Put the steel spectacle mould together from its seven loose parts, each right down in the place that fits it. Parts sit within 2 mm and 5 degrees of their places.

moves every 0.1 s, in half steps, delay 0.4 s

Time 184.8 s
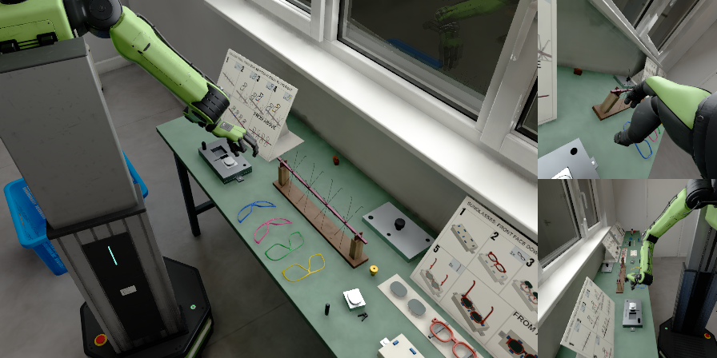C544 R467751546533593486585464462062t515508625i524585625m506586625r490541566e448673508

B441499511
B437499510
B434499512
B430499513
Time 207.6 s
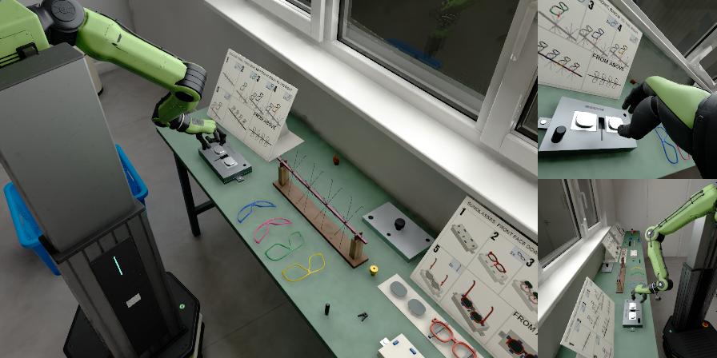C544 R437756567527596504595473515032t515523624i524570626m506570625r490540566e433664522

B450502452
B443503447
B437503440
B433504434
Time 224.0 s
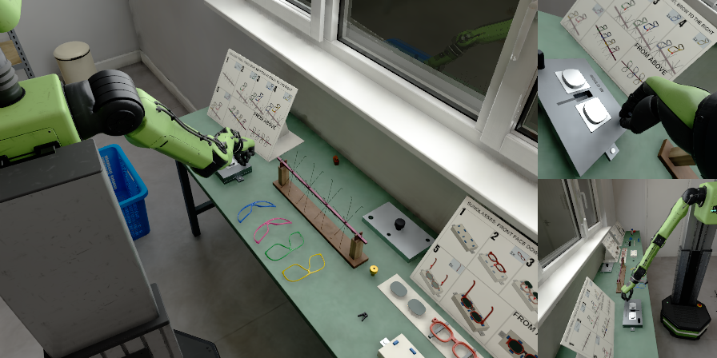C544 R462773562502600507548493588001t514537624i524551625m506555625r490543556e448690473

Rt500498500i500502500m500502500
Rt500497500i500503500m500503500
Rt500496500i500504500m500504500
Rt500492500i500513500m500509500r500498504
R500500497t501494500m500507500r500499505
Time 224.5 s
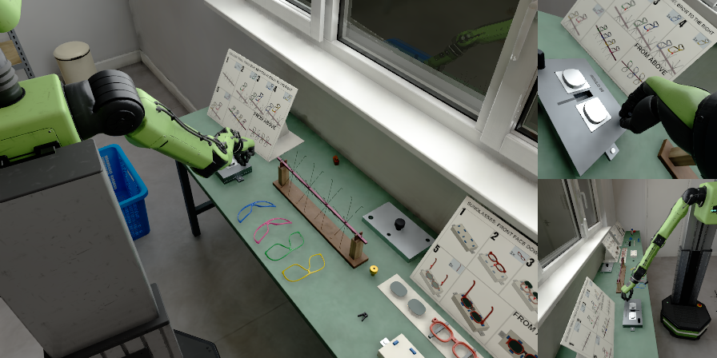C544 R462773562502600507548493588003t514536624i524552625m506556625r490543556e448690473

Rt501497500r500499506
Rr500499506
Rr500499505
hold
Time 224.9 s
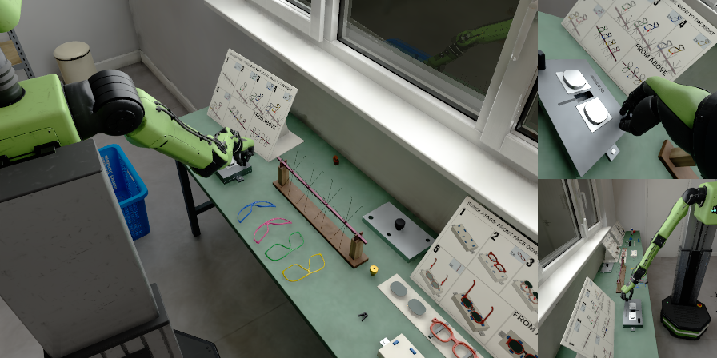C544 R462773562502600507548493588014t514531624i524557625m506562625r490543556e448690473

hold
R500498500
R500490500e502490499
R500474500e502474499
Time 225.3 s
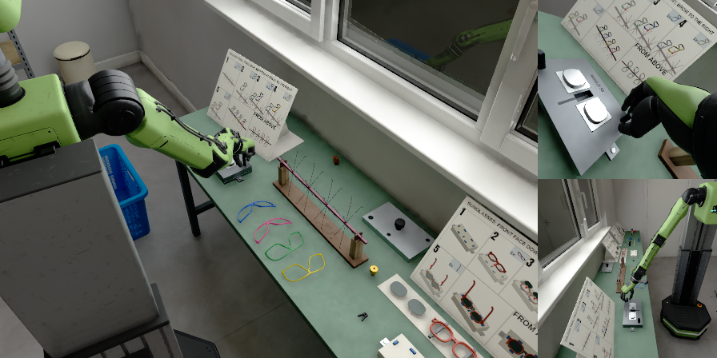C544 R462773562502600507548493588023t515528624i524566625m506566625r490541564e448690473

R500456500e503460498
R500448500e505454496
R500448500e505454496
R500456500e500456500
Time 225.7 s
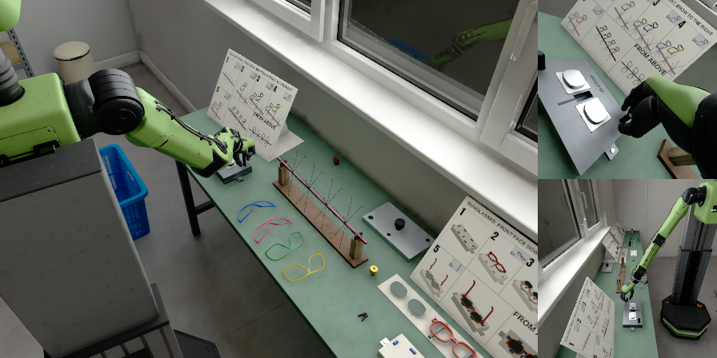C544 R462772562502600507548493587023t515528624i524566625m506566625r490541565e448690472

R500470500e494460505
hold
hold
hold
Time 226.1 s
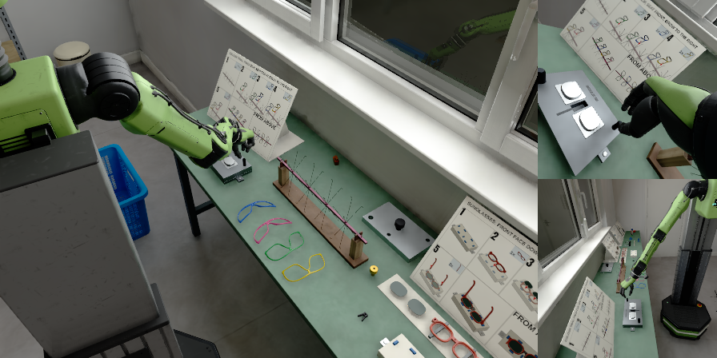C544 R462761562503600507548493587023t515528624i524566625m506566625r490541565e449681472

hold
hold
hold
Rt500494501i499508502m499495497
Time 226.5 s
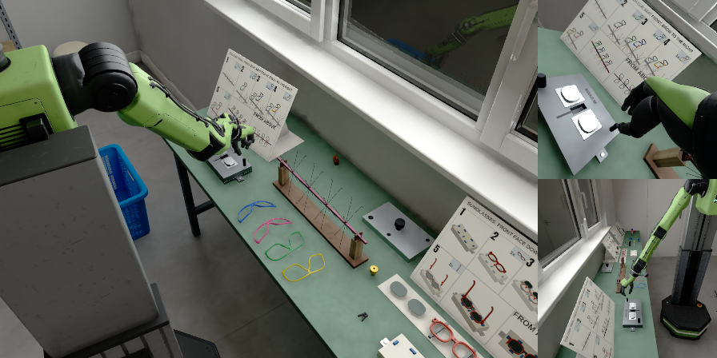C544 R462759562502600507548493588023t515528624i524566625m506566625r490541565e448676473

Rt499481503i497522503m499482482
Rt500469501i496531501m499478465
Rt501468498i494529497m500487460
Rt501478496i494518496m500494471
Rm501499487
Rm501499494
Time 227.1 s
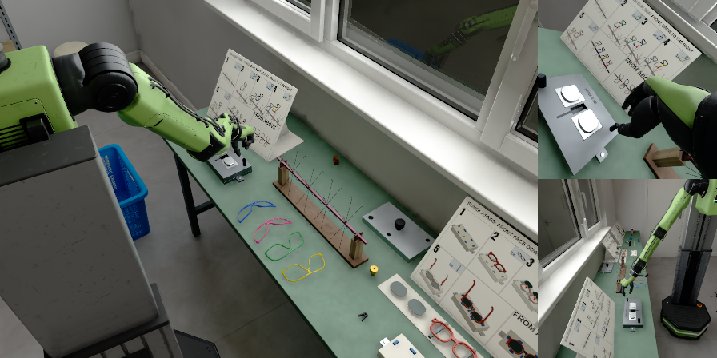C544 R462759562502600507548493588031t515521626i523575627m506558620r490541565e448676473

Rm501501496
R507496499503500500500t500510501i499495501
R533486500508498497500t500516501i499489501
R558474500511496494500t499515501i499486501
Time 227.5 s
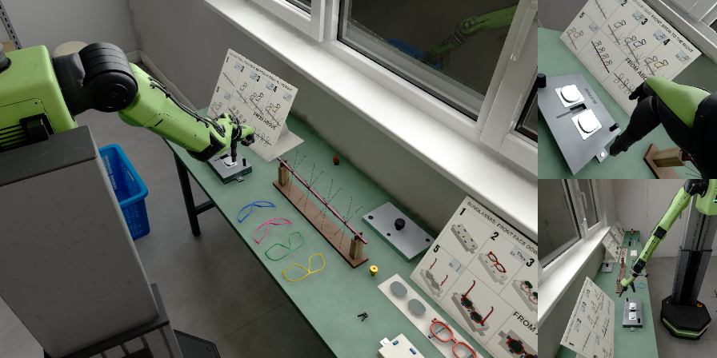C544 R462759562502600507548493588069t515489623i516604624m505543579r490541565e448676473

R577464498515492491500t500512500i500487500
R583456499518490491500t500513500i500488500
R586446499518486491500t500507500i500488500
R581436500518484491500t500505500i500495500
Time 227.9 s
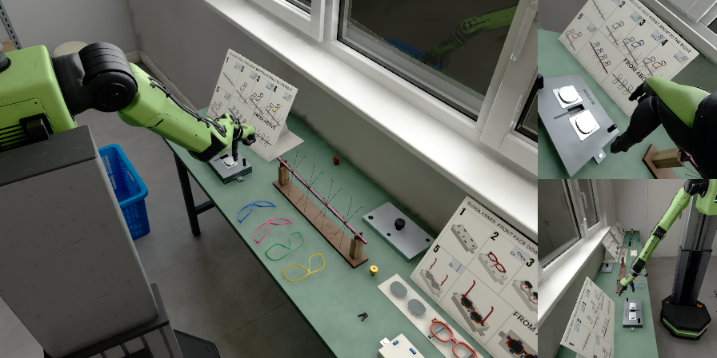C544 R464758562503600509547491588059t516497624i515599625m506544575r490541565e450675472

R574428501518478491500t500499500i500499500
R562422502517474492500t500505500i500496500m500499499
R550420502515470493500t500502500i500498500
R534422501512468493500t500505500i500494500m500500499
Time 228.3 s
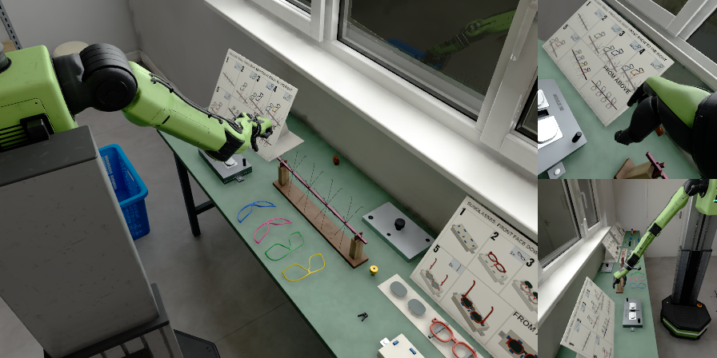C544 R481749562508597521540478589036t515512624i515582625m506544575r490541565e462671467

R517426499509466495500t500500499i500501500m500500501
R503432498506466498500t500499500i500501500m500500501
R491440495502464499500t500499500
R481448492498466501500
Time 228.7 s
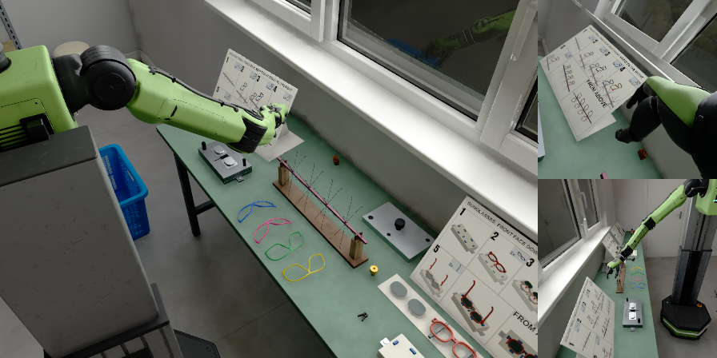C544 R495733563509594534522465591031t515515624i515578625m506543574r490541565e476660462

R474456490497468502500
R474466490494474502500
R477476490494478502500
R481484492496484501500
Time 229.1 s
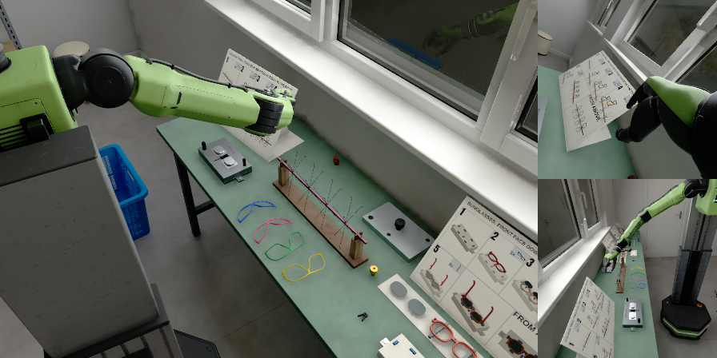C544 R496719563502592540499461592031t515515624i515578625m506543575r490541565e486646461

R489492493
R498498497498498501500
hold
hold
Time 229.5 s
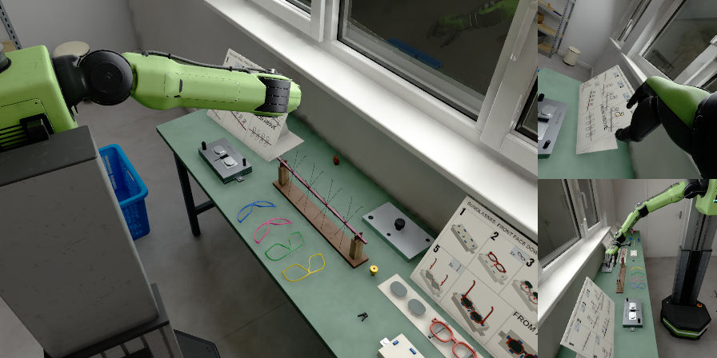C544 R491712561494593536481463591031t515515624i515578625m506543575r490541565e490636462

R498498501 B501500499
B508500495
B518500490
B531500485
